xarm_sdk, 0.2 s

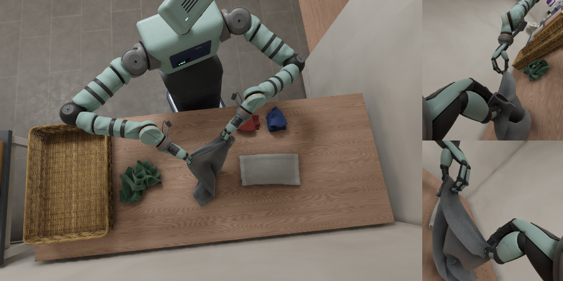R 519 -190 231, 38 21 -90, 79 44 43, 3, tips 12 35 103, 16 50 105, 3 51 106. L 494 -7 234, 22 -38 -90, -45 78 -44, 2, tips 13 -35 102, 17 -51 105, 3 -50 106. Base. Camera 664 -137 1186, -18 7 -98, 41 91 -1
right.set_servo_cartesian([519.4, -190.1, 230.8, 154.5, 0.1, 119.3])
right.set_gripper_position(34)
right.move_thumb(12.4, 34.8, 102.7)
right.move_index(16.4, 50.4, 105.4)
right.move_middle(3.4, 50.7, 105.7)
left.set_servo_cartesian([493.9, -6.8, 234.3, -153.9, 0.0, -150.0])
left.set_gripper_position(25)
left.move_thumb(12.7, -35.5, 102.5)
left.move_index(16.7, -50.6, 105.3)
left.move_middle(3.3, -50.1, 105.6)
base.move(0.0, 0.0, 0.0)

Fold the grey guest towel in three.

right.set_servo_cartesian([519.5, -191.9, 257.6, 151.3, 0.2, 118.3])
right.set_gripper_position(0)
right.move_thumb(14.7, 48.7, 96.8)
right.move_index(16.5, 36.9, 100.0)
right.move_middle(3.8, 42.8, 102.0)
left.set_servo_cartesian([498.6, -5.9, 261.1, -150.8, -0.2, -149.0])
left.set_gripper_position(0)
left.move_thumb(15.0, -49.5, 96.4)
left.move_index(16.9, -37.9, 100.0)
left.move_middle(3.6, -42.9, 102.4)
base.move(0.0, 0.1, 0.0)
